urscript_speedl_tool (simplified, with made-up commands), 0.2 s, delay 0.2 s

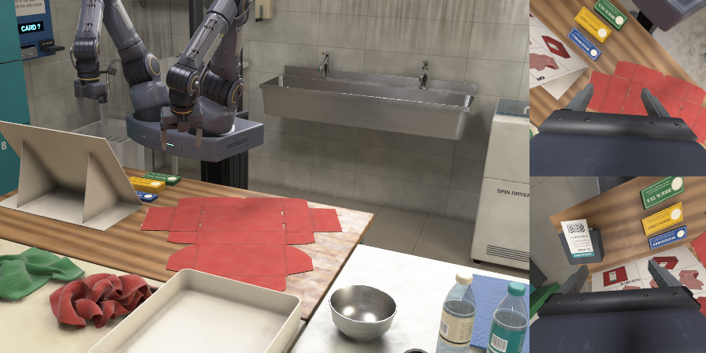R -558 521 1848, 0 100 0, 79 0 -62, 110. L -235 529 1614, -9 93 36, 97 0 26, 88. Base. Camera 751, 1 36 93, 100 -2 0

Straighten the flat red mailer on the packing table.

right: speedl(in_tool([0.003, 0.004, -0.001, 0.00, 0.00, 0.00]), a=5)
right: rq_move(0)
left: speedl(in_tool([-0.005, 0.006, 0.000, 0.00, 0.00, 0.00]), a=5)
left: rq_move(52)
set_base([-0.084, 0.175, 0.15])
